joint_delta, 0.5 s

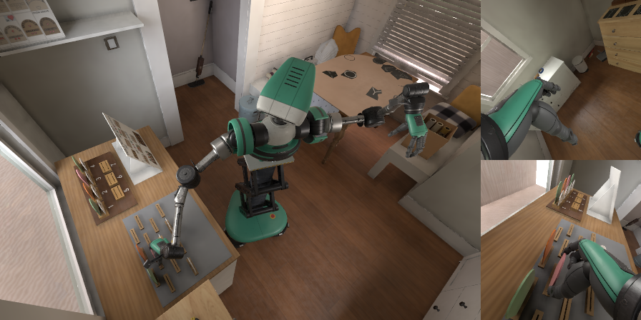R joints 47 67 -52 55 44 -97 152, 359 -707 98, 13 -32 -94, -94 -35 -1, 49, tips 15 3 124, 15 90 126, 6 44 70, -10 40 62, -21 39 56. L joints 123 76 -59 100 93 -115 23, 343 392 591, 0 0 -100, -100 0 0, 96, tips 15 12 123, 21 -106 124, 4 -106 125, -13 -107 122, -28 -104 102. Torso joints 341. Base. Camera 748 -475 1268, -57 22 -79, 29 96 6

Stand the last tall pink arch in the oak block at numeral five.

R496536513544513476497485t500506500i500494500m500500496r500501497l500501498 L500500500501500500500500 B500500500
